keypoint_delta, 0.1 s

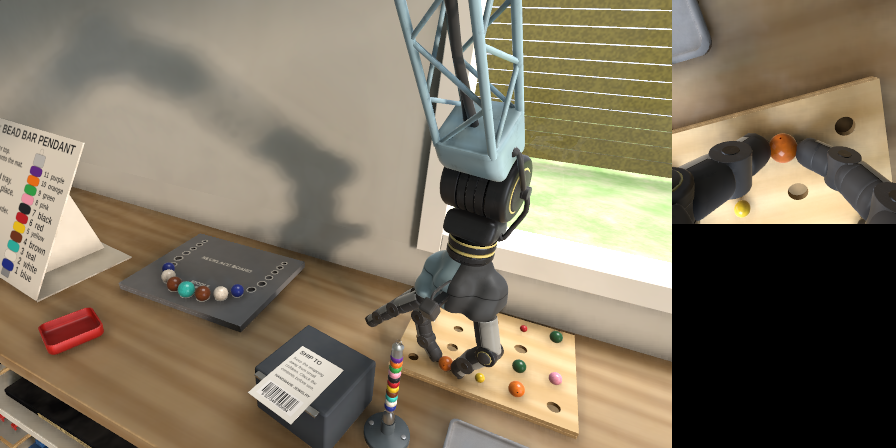R 182 443 462, -1 100 0, -71 -1 71, 17, tips 0 -22 176, 30 122 159, 0 19 178, -30 121 160. Camera 480, 2 44 90, 100 -3 0

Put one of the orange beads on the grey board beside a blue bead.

R500496500489499511511500489t500504499i500492506m500494498r500495504
